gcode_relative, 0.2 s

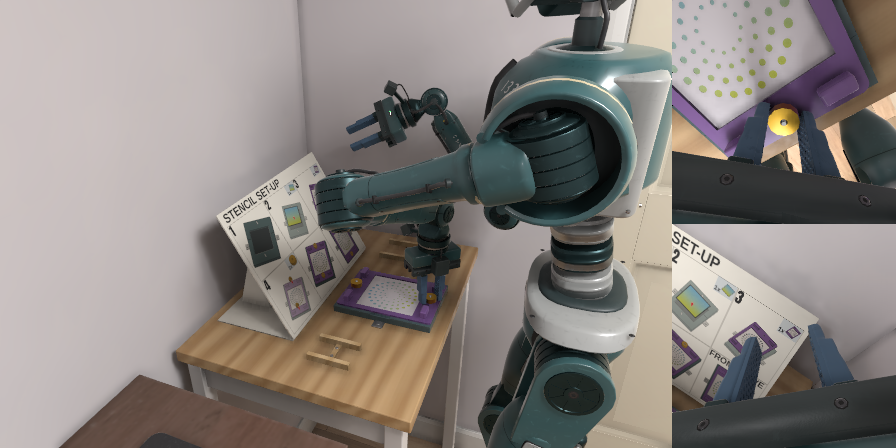R 503 -248 322, 87 27 -41, 47 -71 53, 46. L 253 -64 35, 0 1 -100, -74 -67 -1, 28. Base. Camera 45 861 674, 38 -81 -44, -91 -40 -4

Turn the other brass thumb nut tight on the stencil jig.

T2 G91 G1 X-0.4 Y-0.2 Z0.6 A-0.1 B-0.1 C-13.4 S0.1
